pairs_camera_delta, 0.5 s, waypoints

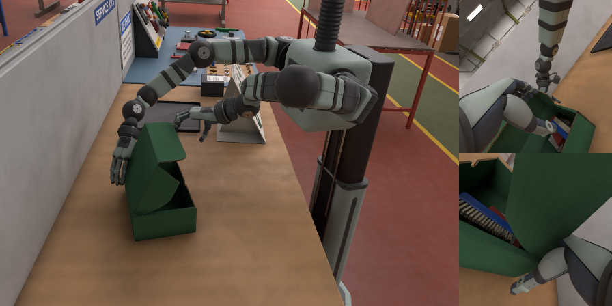R -312 69 1233, -8 94 34, -12 33 -94, 81, tips 13 -10 103, 17 90 104, 3 89 105, -10 90 102. L -115 -62 1188, -47 70 55, 86 50 9, 67, tips 13 0 104, 17 -79 105, 3 -79 105, -10 -78 102. Base. Camera 747, 7 -87 -49

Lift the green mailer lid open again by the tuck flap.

R: position x=+3 y=+2 z=+2 rotation rx=+0.2 ry=-0.2 rz=-0.2 thumb thumb_x=+0 thumb_y=+0 thumb_z=+0 index index_x=+1 index_y=-1 index_z=+1 middle middle_x=+0 middle_y=+0 middle_z=+0 ring ring_x=+0 ring_y=+0 ring_z=+0 | L: position x=-36 y=+5 z=-17 rotation rx=-1.6 ry=-1.5 rz=-20.3 thumb thumb_x=+0 thumb_y=+0 thumb_z=+0 index index_x=+0 index_y=+0 index_z=+0 middle middle_x=+0 middle_y=+0 middle_z=+0 ring ring_x=+0 ring_y=-4 ring_z=+0 | base forward=+0 left=+0 turn_left=+0.0
